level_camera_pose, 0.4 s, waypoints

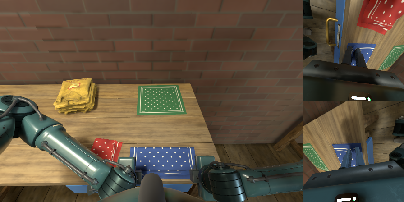R 163 517 195, 1 89 46, 1 46 -89, 14. L -72 519 191, 1 89 46, -1 -46 89, 14. Base. Head 0 42. Camera 1361, 0 67 74, 100 0 0
R541629299501589546501546411014 L482630298501589546499454589014 B500500500 E500500

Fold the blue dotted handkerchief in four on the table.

R541629293501592538501538408014 L482630292501593538499462593014 E500501
